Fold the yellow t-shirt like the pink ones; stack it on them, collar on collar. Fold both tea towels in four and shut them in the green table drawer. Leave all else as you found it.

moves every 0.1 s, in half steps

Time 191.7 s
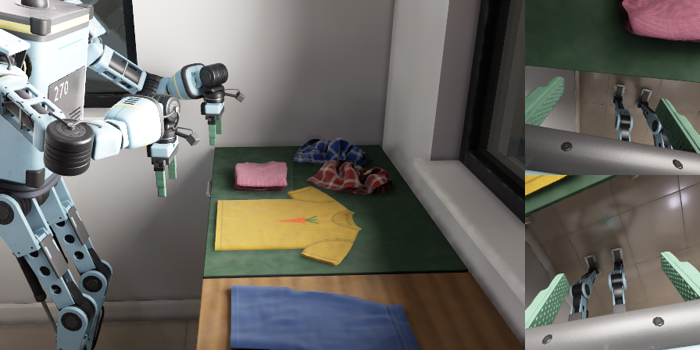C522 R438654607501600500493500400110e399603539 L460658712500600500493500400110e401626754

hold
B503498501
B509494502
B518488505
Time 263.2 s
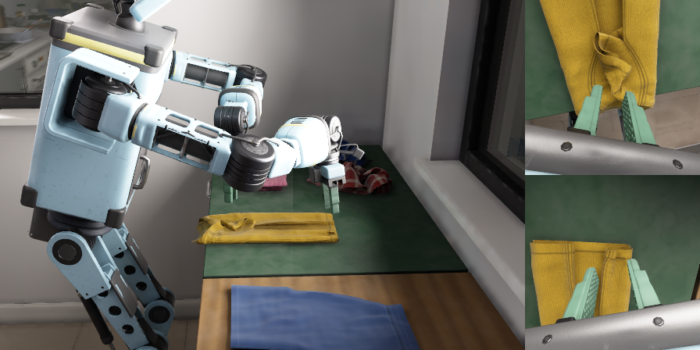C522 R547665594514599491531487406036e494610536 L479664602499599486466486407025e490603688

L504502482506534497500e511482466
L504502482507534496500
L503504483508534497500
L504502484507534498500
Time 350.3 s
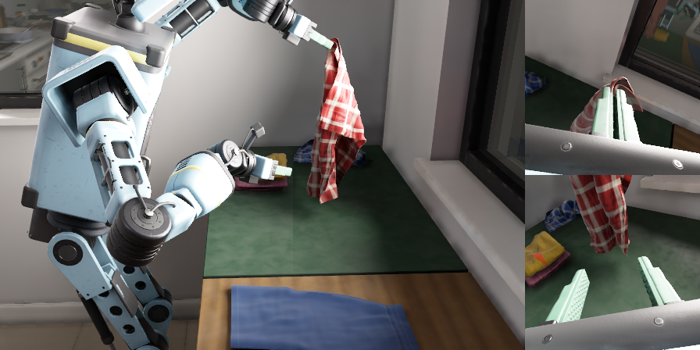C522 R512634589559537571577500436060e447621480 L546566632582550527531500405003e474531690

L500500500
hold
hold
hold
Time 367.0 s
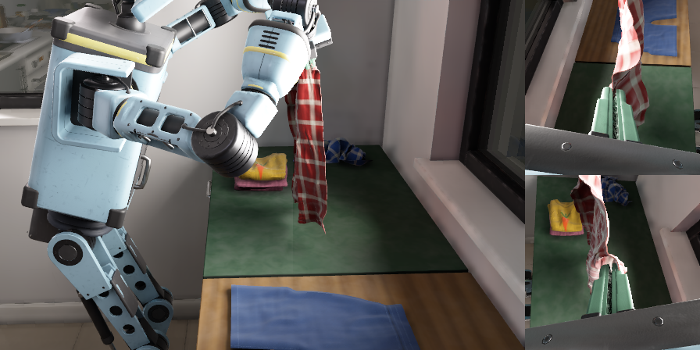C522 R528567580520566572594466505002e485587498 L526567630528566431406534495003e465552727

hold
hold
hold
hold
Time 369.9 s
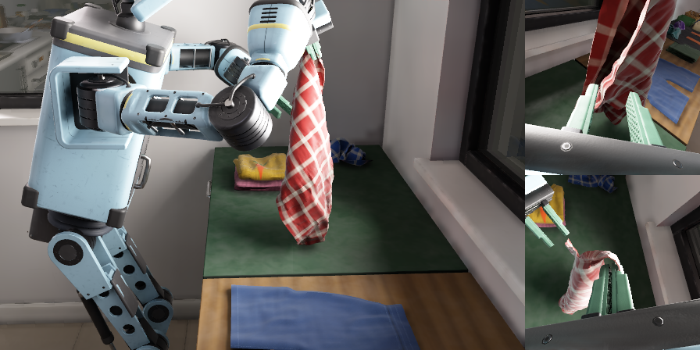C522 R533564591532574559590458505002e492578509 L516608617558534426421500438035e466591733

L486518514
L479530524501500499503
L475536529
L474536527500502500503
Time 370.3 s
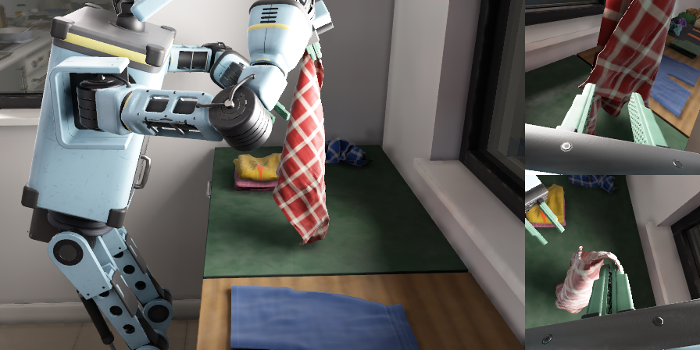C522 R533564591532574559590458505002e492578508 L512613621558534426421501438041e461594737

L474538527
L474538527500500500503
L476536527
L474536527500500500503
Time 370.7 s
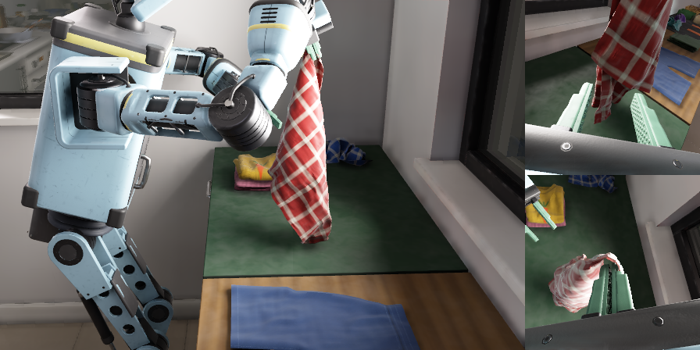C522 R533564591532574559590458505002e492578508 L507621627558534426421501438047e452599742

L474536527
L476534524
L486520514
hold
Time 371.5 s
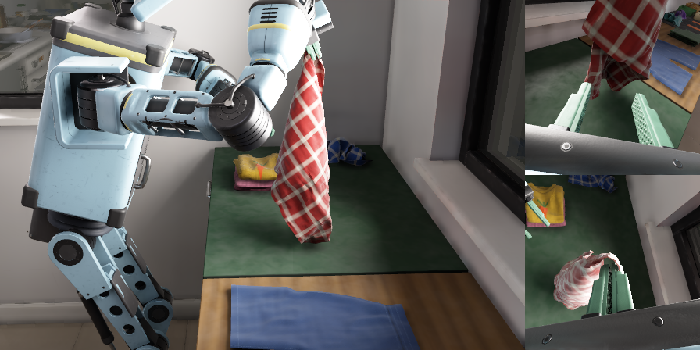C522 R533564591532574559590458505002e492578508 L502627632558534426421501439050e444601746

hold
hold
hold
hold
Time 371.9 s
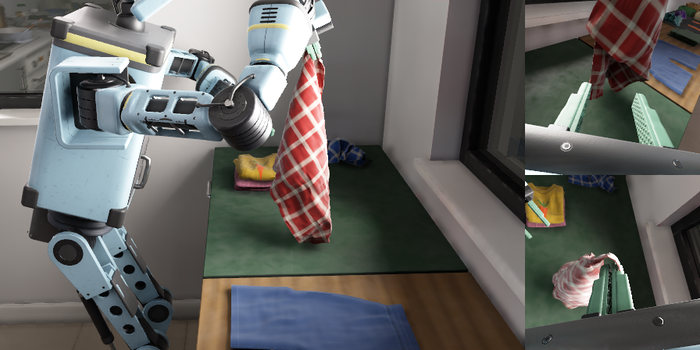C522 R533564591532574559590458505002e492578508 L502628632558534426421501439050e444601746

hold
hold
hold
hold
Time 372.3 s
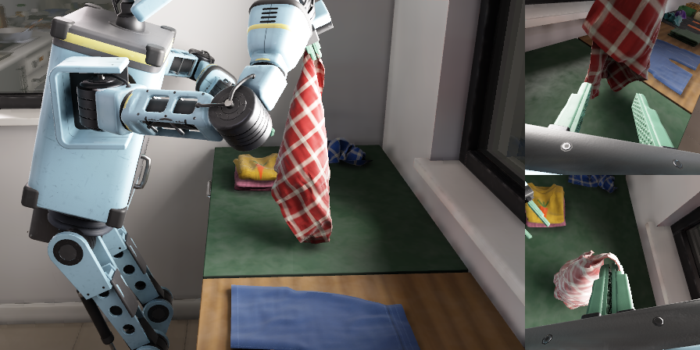C522 R533564591532574559590458505002e492578508 L502627632558534426421501439050e444601746

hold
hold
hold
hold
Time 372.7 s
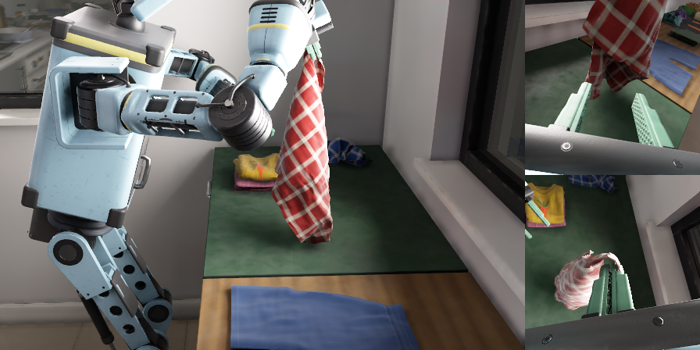C522 R533564591532574559590458505002e492578508 L502627632558534426421501439050e444601746

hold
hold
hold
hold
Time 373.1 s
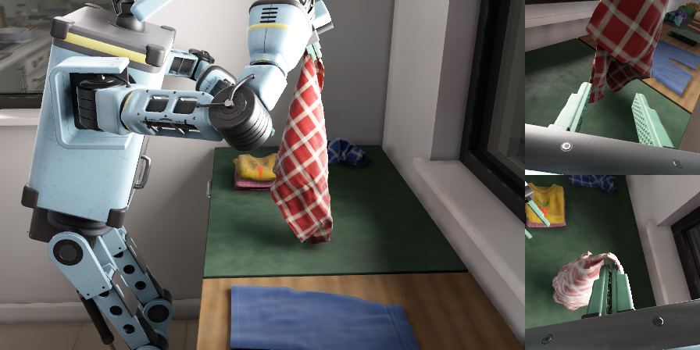C522 R533564591532574559590458505002e492578508 L502627632558534426421501439050e444601746

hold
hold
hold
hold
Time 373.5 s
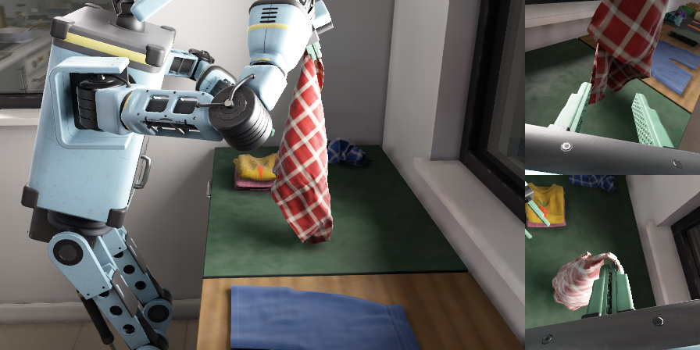C522 R533564591532574559590458505002e492578508 L502627632558534426421501439050e444601746

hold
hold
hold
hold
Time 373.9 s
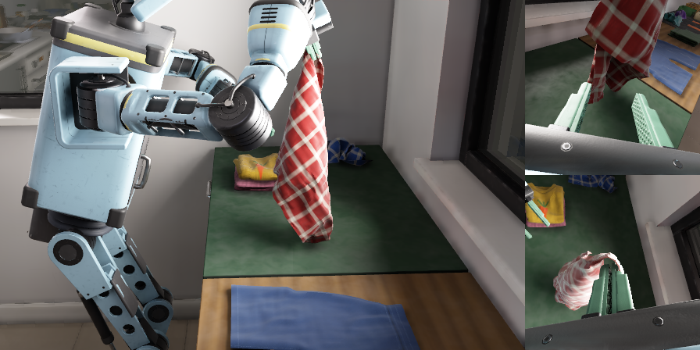C522 R533564591532574559590458505002e492578508 L502627632558534426421501439050e444601746

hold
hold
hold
R496498499499496501500 L504500507501510501500
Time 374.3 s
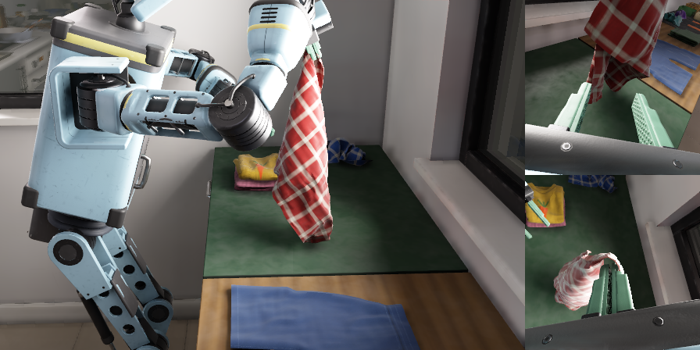C522 R533564591531574559591458505002e492578508 L502628632557534425420500439050e444601746

R491496497500490503500 L509498514503522503500
R489496497500490503500 L512494517501526501500
R491498497500490503500 L512494514501524501497
R491498497501492501500 L509496508501522501500
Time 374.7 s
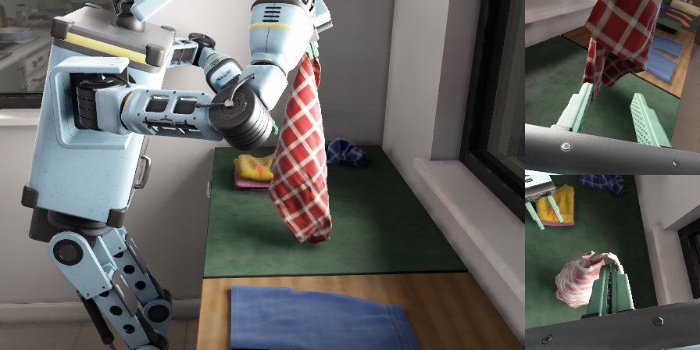C522 R531563591525575561591460512002e492578509 L504627635542536417411500455047e445588747

R491498497503492503500 L509496506503518500500
R491498497501492501500 L510496507503518500500
R491498497500492503500 L511496508503520500500
R490500499500492503500 L514494511503522500500
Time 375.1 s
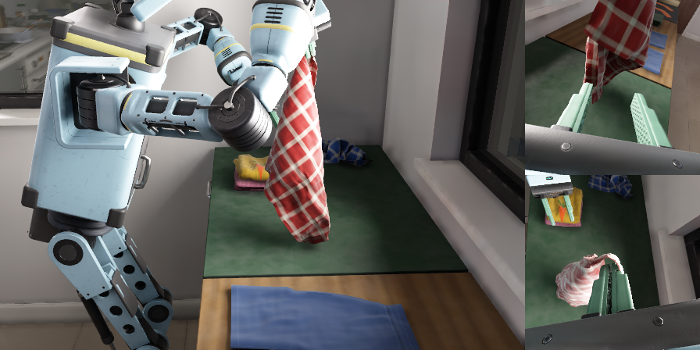C522 R529563590521575563591461516002e492578508 L506626637530537412405501468047e453568743

R490500499501490504500 L516496510504524501500e538422453
R489498497501490504500 L514496508504526501497e529456464
R489498497500490503500e499498496 L513496504503526503500e526476470
R489500500500490503500 L513498504503526503500e528488471
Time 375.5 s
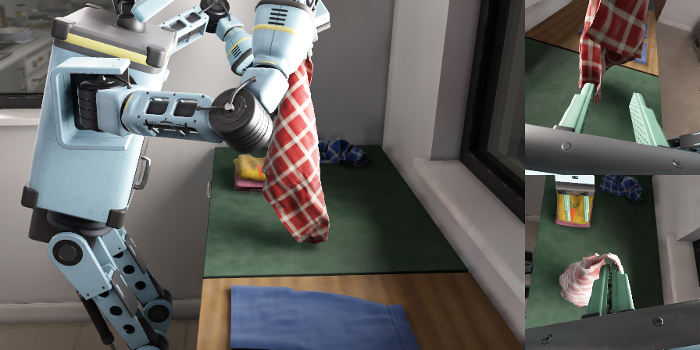C522 R526562590514575565590463523002e492579508 L509625639512540409401500487044e460556734

R487496499501490501500 L514492503503526500500e526492473
R489502497501488504500 L514496500503526500500e529500473
R490500499501488504500 L514496497503526500500e528502474
R489500500501488504500 L515496496501526499500e529512476
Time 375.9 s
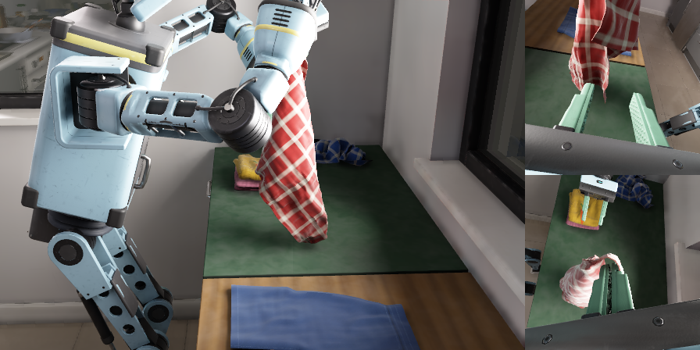C522 R524562590507574567589465530002e492579508 L512624639494542409400500507044e465555729

R487498499500490503500 L517492497501526499500e527514478
R487500499500490503500 L517494497501526499500e529518476
R489500500503488503500 L518494493501526499500e532524473
R489498500501488504500 L520492491500526500500e532524470
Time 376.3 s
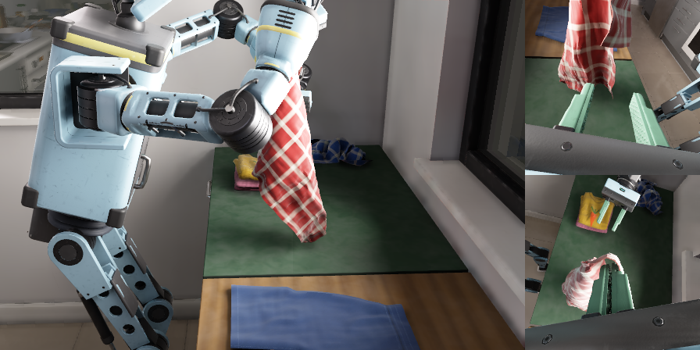C522 R521562589499574568587467537002e492579509 L516623638476543413404501527044e472559723

R489502500501490504500 L518494490501524501500e532524467
R486500500500490503500 L520494488503524500500e533530466
R487498499500488503500 L521492487501526499500e533530460
R487500499501488504500 L520494488501524499500e533530457
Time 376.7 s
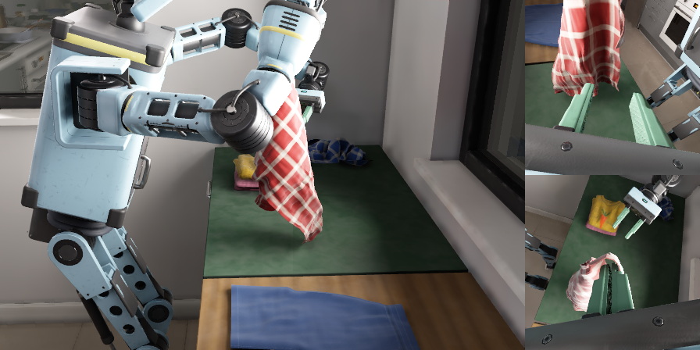C522 R519562589492573568584469544002e493580510 L521622635460544419410500544044e479565715

L514494491500516500500e519518471
L504498496500506500500e508508489
hold
hold
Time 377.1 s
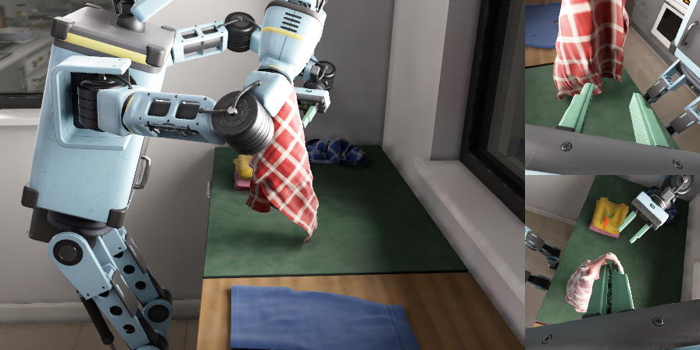C522 R518562589490573568584469545002e493580510 L522621635456544422413500549044e482568711

hold
hold
hold
hold
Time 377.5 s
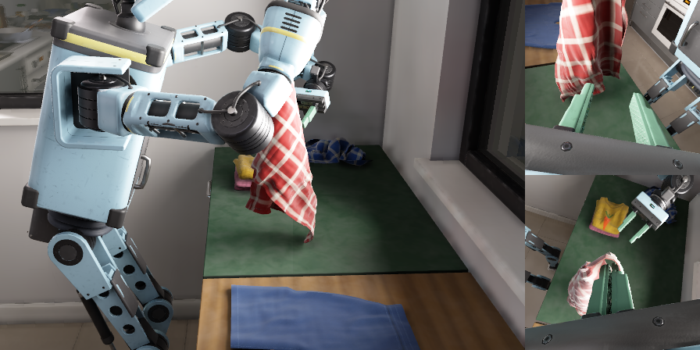C522 R518562589490573568584469545002e493580510 L522621635456544421413500549044e482568712

hold
hold
hold
hold
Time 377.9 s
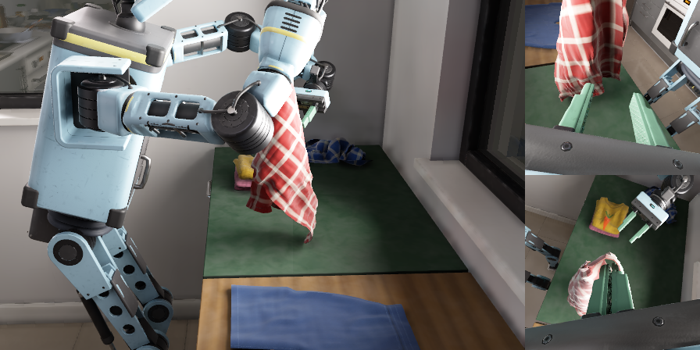C522 R518562589490573568584469545002e493580510 L522621635456544421413500549044e482568712

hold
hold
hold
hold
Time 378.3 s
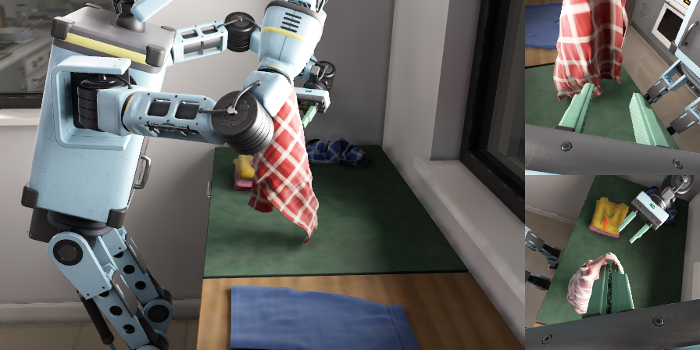C522 R518562589490573568584469545002e493580510 L522621635456544421413500549044e482568712

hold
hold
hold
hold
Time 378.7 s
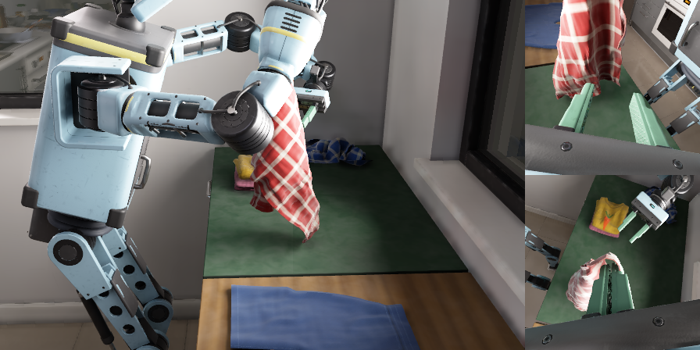C522 R518562589490573568584469545002e493580510 L522621635456544421413500549044e482568712

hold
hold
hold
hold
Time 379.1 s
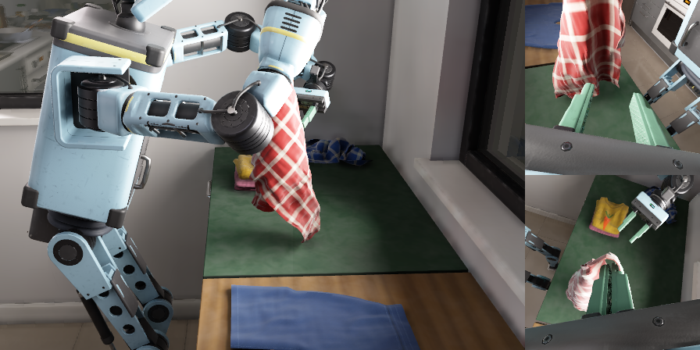C522 R518562589490573568584469545002e493580510 L522621635456544421413500549044e482568712

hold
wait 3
L488500480499500501500
L478502459497502503500
L471502449496504501500
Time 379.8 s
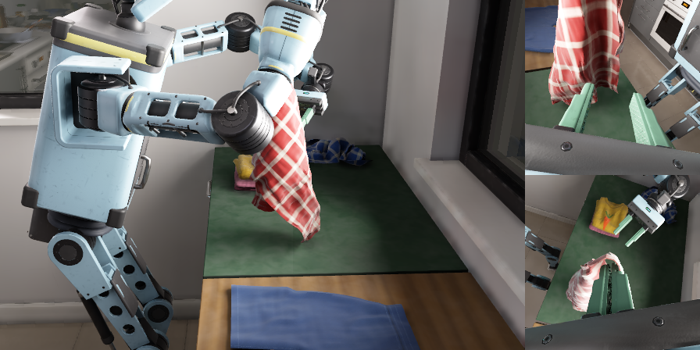C522 R518562589490573568584469545002e493580510 L519621629455542421413500549044e482568711

L471502449496502501497
L472500451496502501500
L472500451497502503500
L472500451497502503500
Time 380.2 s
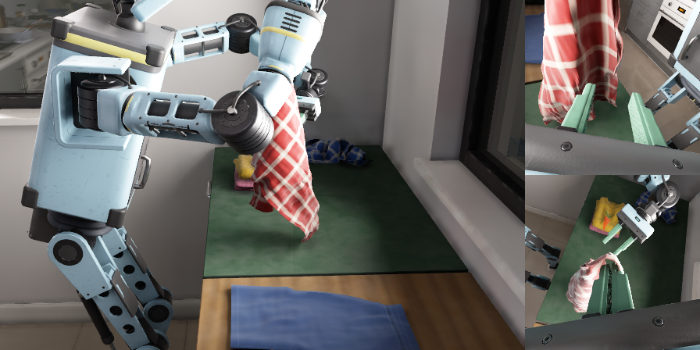C522 R518562589490573568584469545002e493580510 L512621618453540421414500551041e484568708

L474502455496502501500
L485502472
L496500490499500501500
hold
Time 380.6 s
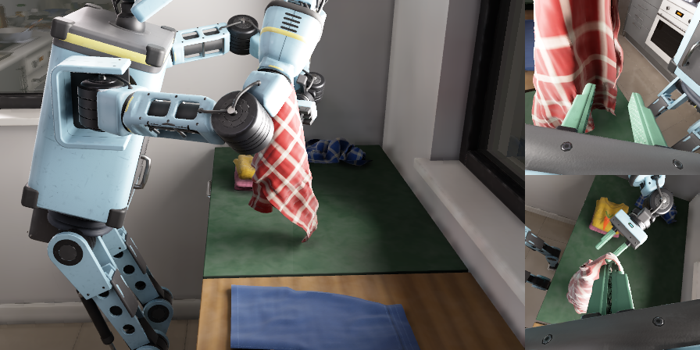C522 R518562589490573568584469545002e493580510 L510622613452538421414500551041e485569706

hold
hold
hold
hold
L493504490
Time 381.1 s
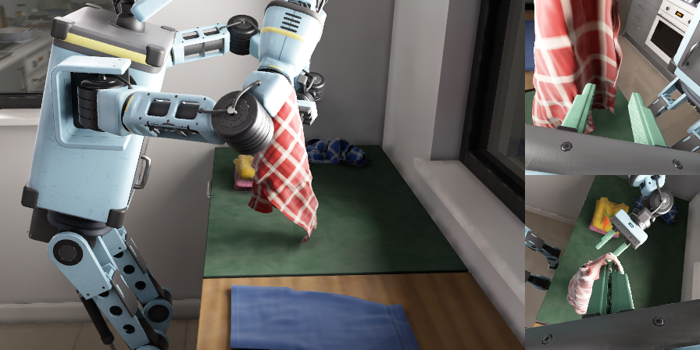C522 R518562589490573568584469545002e493580510 L510622613453538420414500551041e485569706

L486508480
L483512475
L483512475
L483510475e505498486
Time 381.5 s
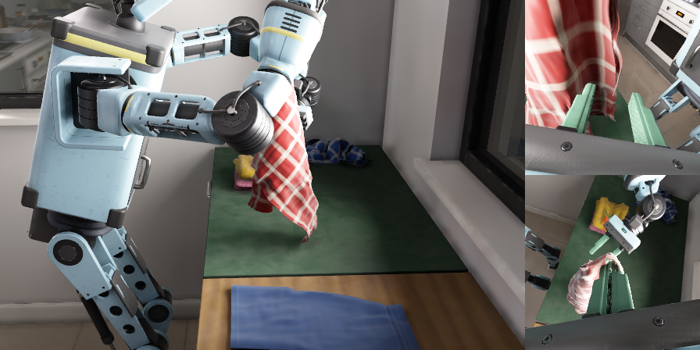C522 R518562589490573568584469545002e493580510 L506624608452538420414500551041e485570705

L484510476
L484510476
L486510478
L491504486
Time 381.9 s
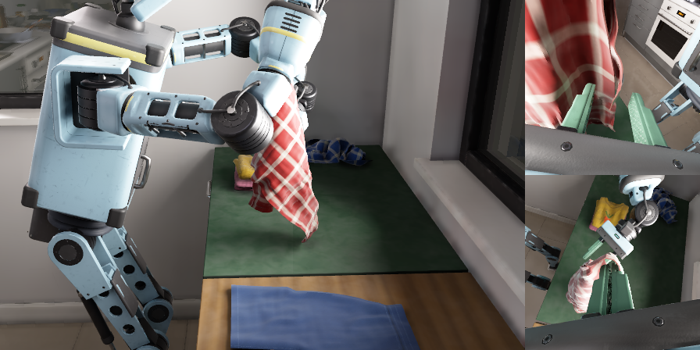C522 R518562589490573568584469545002e493580510 L503626603452538421414500551041e486570702

L496502496
hold
L500500500500500500460
hold
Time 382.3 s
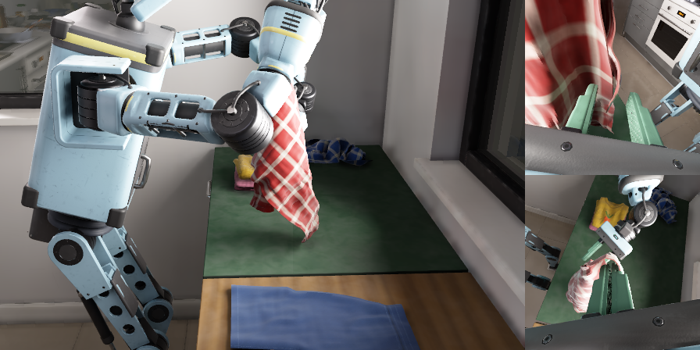C522 R518562589490573568584469545002e493580510 L502626603452538420414500551029e486571702

L500500500
hold
hold
hold
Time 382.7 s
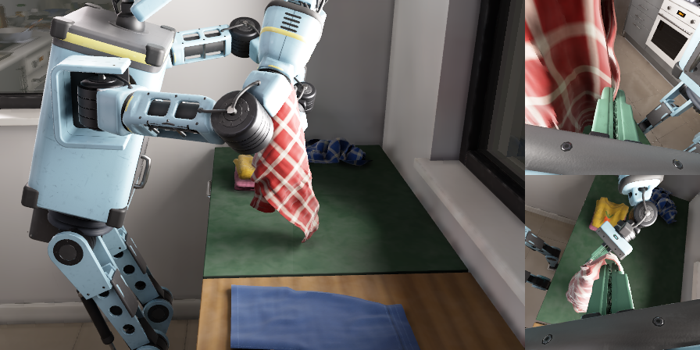C522 R518562589490573568584469545002e493580510 L502626603452538421414500551002e486571702

hold
hold
hold
hold
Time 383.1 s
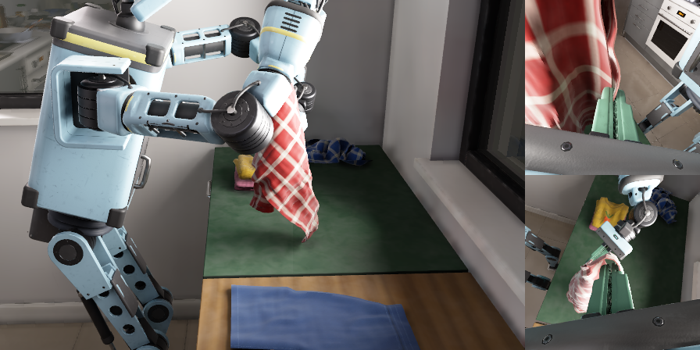C522 R518562589490573568584469545002e493580510 L502626603452538420414500551002e486571702

hold
hold
hold
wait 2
R501488490499504499500 L502480510504494496500
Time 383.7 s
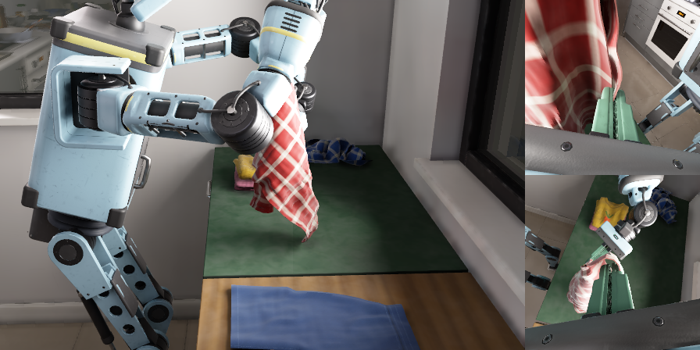C522 R518562589490573568584469545002e493580510 L502626603452538420414500551002e486571702

R503476480499508499500 L505462521508488491500
R501470473499510499500 L505452527511484489500
R501476473499510499500 L503454528513486490500
R502484472499510499500 L506454528511486491500
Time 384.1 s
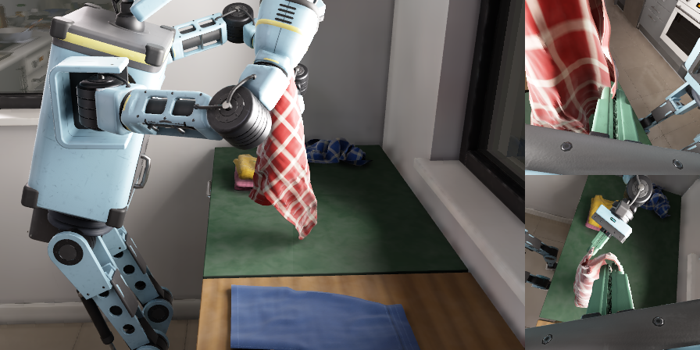C522 R518557584496574568587469539002e491577508 L503617608463547419410503543002e481559709

R504488470499510499500 L507454527510486490500
R502492469499510499500e484486473 L506454525511484489500
R500492466499510499500e475480462 L506452525511484489500
R497496466499510499500e475486462 L503452525511486489500
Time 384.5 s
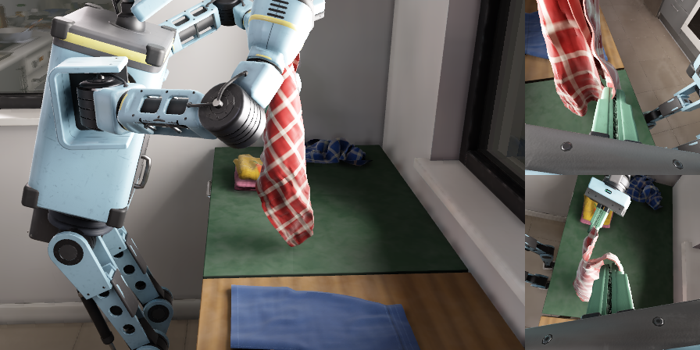C522 R519555578502574567589468533002e487574502 L505607614477556420406508532002e473546714

R497500469499510499500 L503454525510486490500
R497504472497510500500 L505454527510484490500
R497506472497512500500 L506452528511484489500e454456516
R495514476499512499500 L505452527513486490500e456466519
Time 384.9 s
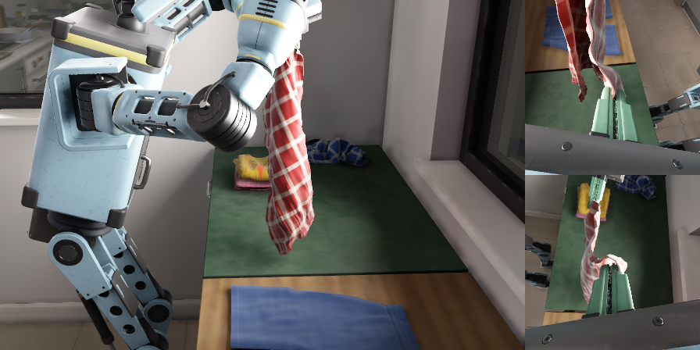C522 R518556571508575565591468526002e483574496 L506597620491563423403513522002e463536718

R494516480499510499500 L506452525510486490500e459470516
R493518487497510500500 L506454525510484490500e456470513
R493518493499510499500 L506452528511484489500e455470512
R493522496499510499500 L505454530513484490500e458474512
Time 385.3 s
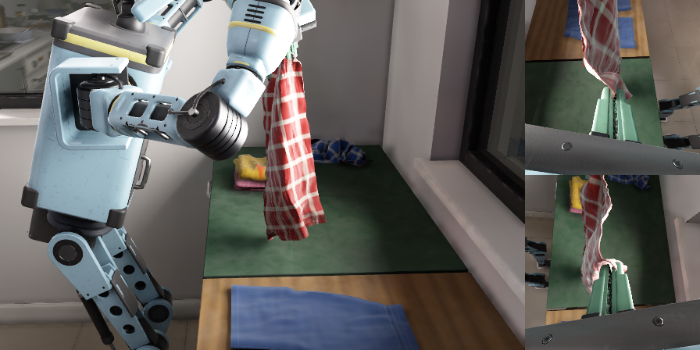C522 R517560568513576564593468519002e480577491 L508587626505569428403519513002e454530721

R490516496499512499500 L505450527511484489500e458474509
R493518499497512500500 L505454527511486489500e462480508
R494516503499510499500 L505452527510486490500e465484508
R495510511499510499500 L506450528510486490500e466486509
